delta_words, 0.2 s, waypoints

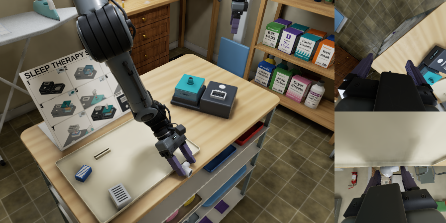R 71 713 555, 53 73 -44, 56 8 82, 57. L 325 516 1234, 0 100 0, -15 0 -99, 94. Base. Camera 742, 1 65 76, 100 -1 0

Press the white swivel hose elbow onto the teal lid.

R left 1 down 1 close 40 L right 0 B500500500
